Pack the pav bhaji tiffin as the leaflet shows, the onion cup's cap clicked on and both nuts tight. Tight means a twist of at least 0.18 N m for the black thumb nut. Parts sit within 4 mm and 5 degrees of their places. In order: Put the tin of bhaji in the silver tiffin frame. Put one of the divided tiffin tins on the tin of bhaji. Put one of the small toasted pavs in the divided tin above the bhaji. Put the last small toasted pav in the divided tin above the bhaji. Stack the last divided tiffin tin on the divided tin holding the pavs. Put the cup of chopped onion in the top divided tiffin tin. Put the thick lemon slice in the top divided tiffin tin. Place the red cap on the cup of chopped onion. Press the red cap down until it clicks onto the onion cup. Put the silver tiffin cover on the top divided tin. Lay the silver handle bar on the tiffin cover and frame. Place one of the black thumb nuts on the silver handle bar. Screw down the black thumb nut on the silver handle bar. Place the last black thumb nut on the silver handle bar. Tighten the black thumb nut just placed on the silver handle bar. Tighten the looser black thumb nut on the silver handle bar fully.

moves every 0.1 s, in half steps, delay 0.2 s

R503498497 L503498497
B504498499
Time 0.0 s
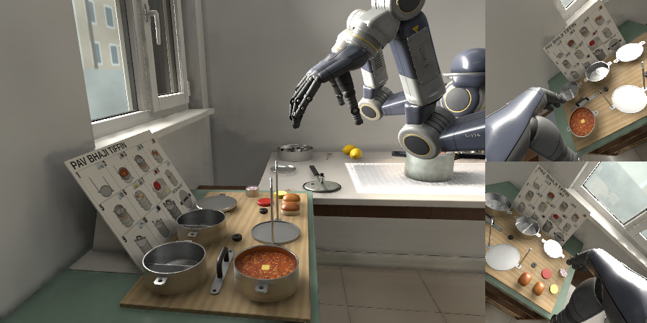C514 R554521495500600500401500514096t515488623i521606624m504606625r487607622l472604602e610527533 L539522413500600500599500486096t515512623i521394624m504394625r487393622l472396602e598534430

B513493498
B526486496
L493504505 B538480494
B546476493
B549474493
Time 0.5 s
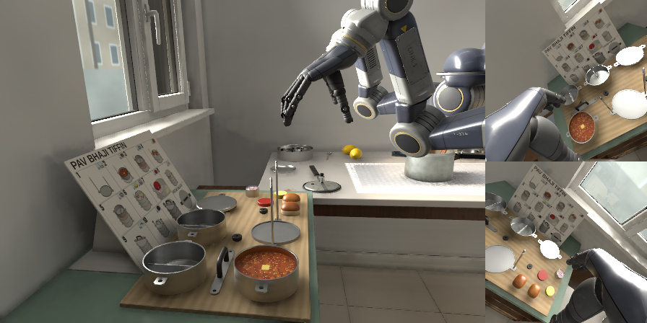C514 R546520502500600500401500515096t515488623i521606624m504606625r487607622l472604602e602527541 L530522420500600500599500485096t515512623i521394624m504394625r487393622l472396602e589534437

B548474493
B544476493
B536481494
B524487496
B511494498
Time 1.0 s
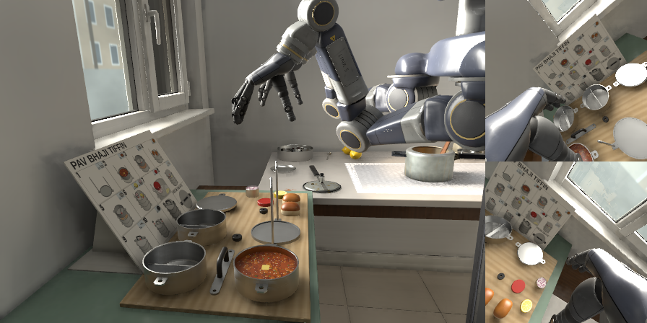C514 R526521521500600499401500517096t515488623i521606624m504606625r487607622l472604602e586527556 L508523440500600500599500483096t515512623i521394624m504394625r487393622l472396602e571534452

hold
hold
hold
hold
hold
